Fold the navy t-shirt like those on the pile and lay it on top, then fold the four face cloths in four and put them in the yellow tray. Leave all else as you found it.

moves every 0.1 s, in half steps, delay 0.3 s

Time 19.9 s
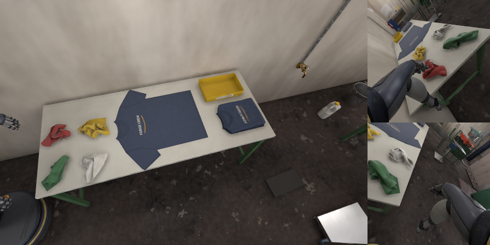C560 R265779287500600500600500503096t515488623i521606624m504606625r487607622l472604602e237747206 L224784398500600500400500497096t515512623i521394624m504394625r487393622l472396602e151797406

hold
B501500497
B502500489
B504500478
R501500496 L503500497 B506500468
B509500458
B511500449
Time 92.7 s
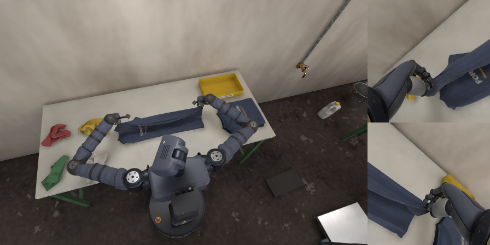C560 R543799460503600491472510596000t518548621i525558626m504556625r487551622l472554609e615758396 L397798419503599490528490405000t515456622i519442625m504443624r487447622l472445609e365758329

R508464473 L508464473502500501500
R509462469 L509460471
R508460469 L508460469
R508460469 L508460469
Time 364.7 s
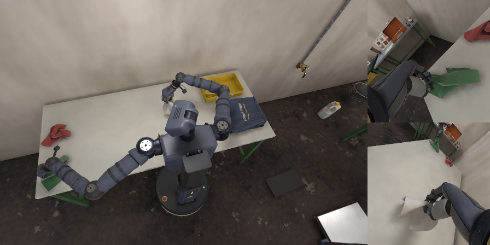C560 R482794469500600499410500456005t517539623i521558625m505559625r487554621l472556609e579758466 L300809338494600500600506503003t517459623i521440626m504442625r487447622l473444609e397755298

L508484512501502498500i499511496r500501500
Lt500488495
Lm500505498
hold
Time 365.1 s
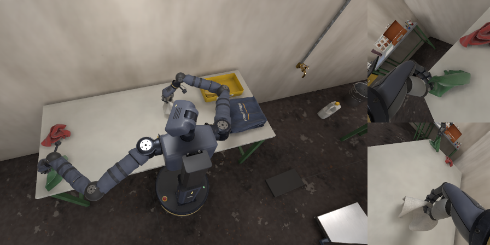C560 R482794469500600499410500456005t517539623i521558625m505559625r487554621l472556609e579758466 L304802342494600500600506502003t517459623i521440626m504442625r487447622l473445609e398753297

hold
Lm500504498
L502498501
L503490503
L505478508
L511462515500502500500
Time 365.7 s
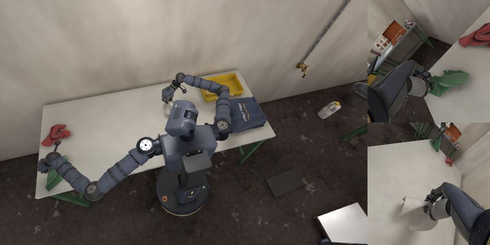C560 R482794469500600499410500456005t517539623i521558625m505559625r487554621l472556609e579758466 L304802342495600500600505502002t516459623i521440626m504443625r487448622l473445609e398753297

L515448523500504500500
L517438528500506500500
L520434533
L520434538500504500500e490496509
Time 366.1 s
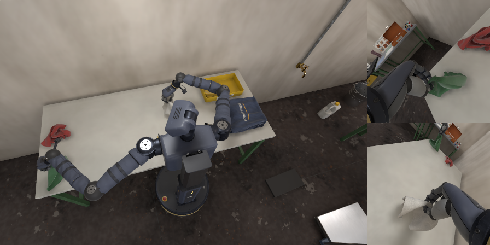C560 R482794469500600499410500456005t517539623i521558625m505559625r487554621l472556609e579758466 L306796345495600501600505501002t516459623i521440626m504443625r487448622l473445609e398752297

L521436540498506499500e487500512
L521438540498506499500
L523442541500504500500
L524444543500506500500
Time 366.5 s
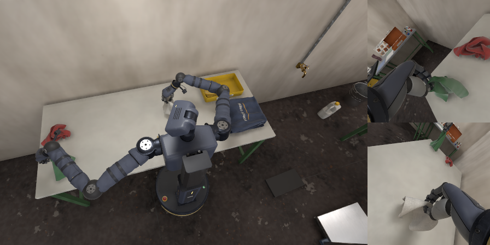C560 R482795469500600499410500456005t517539623i521558625m505559625r487554621l472556609e579758466 L310782352495600501600505497002t517459623i521440626m504443625r487448622l473445609e397750298

L524446543500508500500
L525448548500508500500
L526446550499508502500
L525446552499510502500
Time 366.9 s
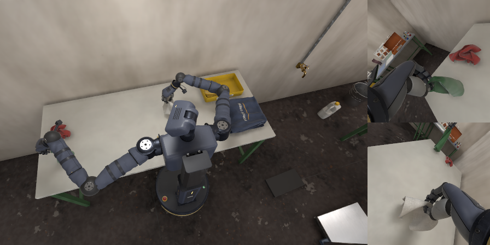C560 R482794469500600499410500456005t517539623i521558625m505559625r487554621l472556609e579758466 L315769362494600500600506493002t517459623i521440626m504443625r487448622l473445609e393749302

L526448555502510501500
L527450557502510501500
L529452560499510502500
L530458561499510502500
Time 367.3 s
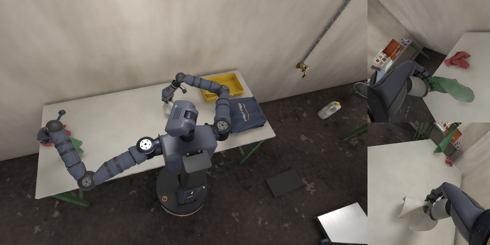C560 R482794469500600499410500456005t517539623i521558625m505559625r487554621l472556609e579758466 L320757373493600501599507486002t517459623i521440626m504443625r487448622l473445609e389747308

L530462561502510501500
L532466561502508501500
L532472561499508502500
L534478562499512502500
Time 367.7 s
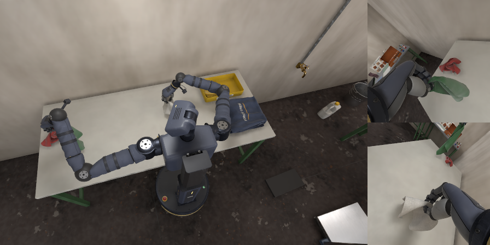C560 R482794469500600499410500456005t517539623i521558625m505559625r487554621l472556609e579758466 L327747386492600502597508478002t517459623i521440626m504443625r487448622l473445609e383746318

L535482560500516500500
L537484559500516500500
L539486560500516500500
L540488562500516500500
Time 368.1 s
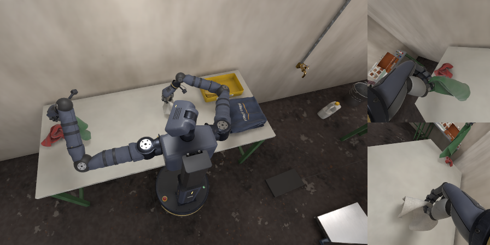C560 R482794469500600499410500456005t517539623i521558625m505559625r487554621l472556609e579758466 L334741400491600502595509471002t517459623i521440626m504443625r487448622l473445609e378747330

L542490563500516500500
L544492564501516498500
L544492564503516499500e497492546
L542492559502516501500
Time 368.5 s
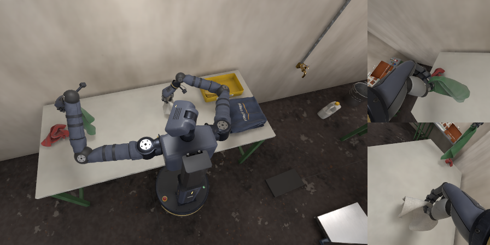C560 R482794469500600499410500456005t517539623i521558625m505559625r487554621l472556609e579758466 L342739413492600503591509459002t518459623i521440626m504444625r487448622l473445609e376747341

L540494554500514500500
L532498544500510500500
L524500533500508500500
L513500516
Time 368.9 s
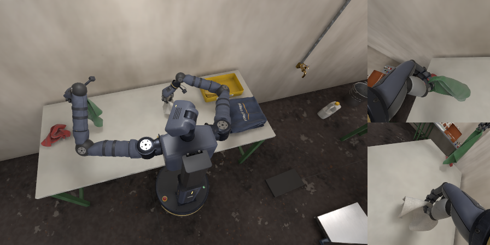C560 R482794469500600499410500456005t517539623i521558625m505559625r487554621l472556609e579758466 L352737427492600505585509449002t518459623i521440626m504444624r487448622l473445609e375746352

hold
L501498498
hold
hold
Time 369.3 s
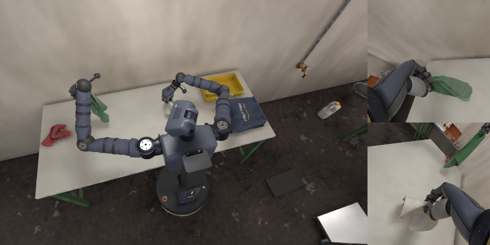C560 R482794469500600499410500456005t517539623i521558625m505559625r487554621l472556609e579758466 L356737433493600505583509445002t518459623i521440626m504444624r487448622l473445609e375745358

hold
hold
L500500500
hold
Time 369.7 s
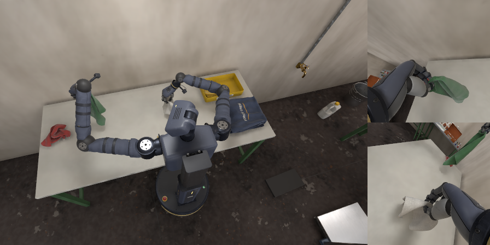C560 R482794469500600499410500456005t517539623i521558625m505559625r487554621l472556609e579758466 L356737433493600505583509445002t518459623i521440626m504444624r487448622l473445609e375745358

hold
hold
hold
hold
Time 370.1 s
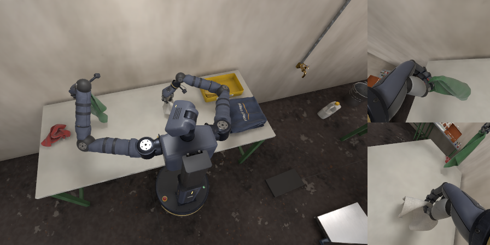C560 R482794469500600499410500456005t517539623i521558625m505559625r487554621l472556609e579758466 L356737433493600505583509445002t518459623i521440626m504444624r487448622l473445609e375745358

hold
hold
hold
hold
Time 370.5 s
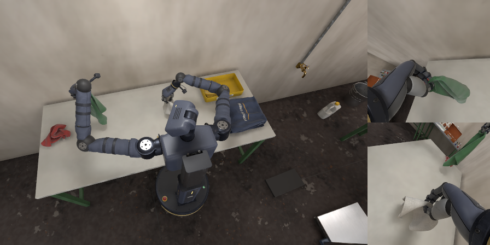C560 R482794469500600499410500456005t517539623i521558625m505559625r487554621l472556609e579758466 L356737433493600505583509445002t518459623i521440626m504444624r487448622l473445609e375745358

hold
hold
hold
hold
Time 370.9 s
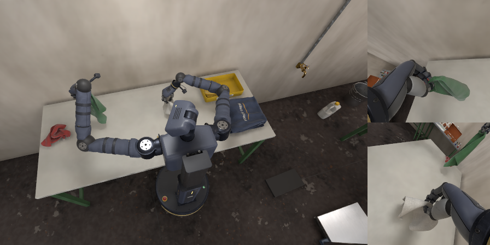C560 R482794469500600499410500456005t517539623i521558625m505559625r487554621l472556609e579758466 L356737433493600505583509445002t518459623i521440626m504444624r487448622l473445609e375745358

hold
hold
hold
hold
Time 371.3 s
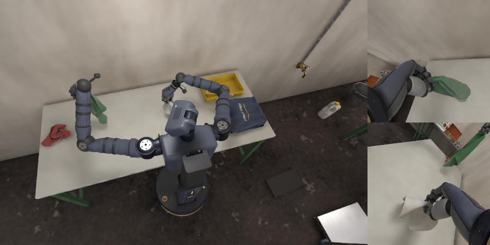C560 R482794469500600499410500456005t517539623i521558625m505559625r487554621l472556609e579758466 L356737433493600505583509445002t518459623i521440626m504444624r487448622l473445609e375745358

hold
hold
hold
hold
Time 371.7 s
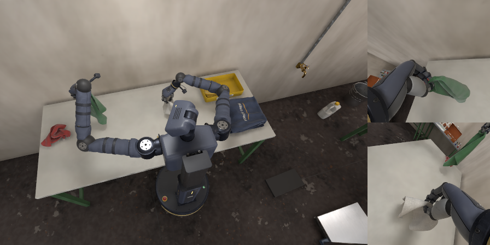C560 R482794469500600499410500456005t517539623i521558625m505559625r487554621l472556609e579758466 L356737433493600505583509445002t518459623i521440626m504444624r487448622l473445609e375745358

hold
hold
hold
hold
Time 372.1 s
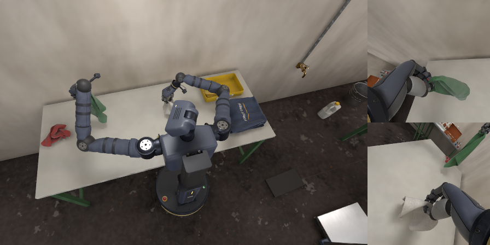C560 R482794469500600499410500456005t517539623i521558625m505559625r487554621l472556609e579758466 L356737433493600505583509445002t518459623i521440626m504444624r487448622l473445609e375745358

hold
hold
hold
hold
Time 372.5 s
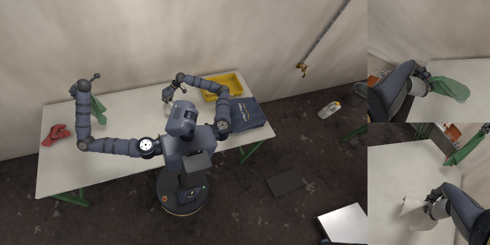C560 R482794469500600499410500456005t517539623i521558625m505559625r487554621l472556609e579758466 L356737433493600505583509445002t518459623i521440626m504444624r487448622l473445609e375745358

hold
hold
hold
hold
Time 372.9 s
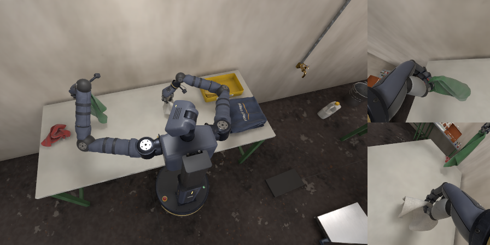C560 R482794469500600499410500456005t517539623i521558625m505559625r487554621l472556609e579758466 L356737433493600505583509445002t518459623i521440626m504444624r487448622l473445609e375745358

hold
hold
hold
hold
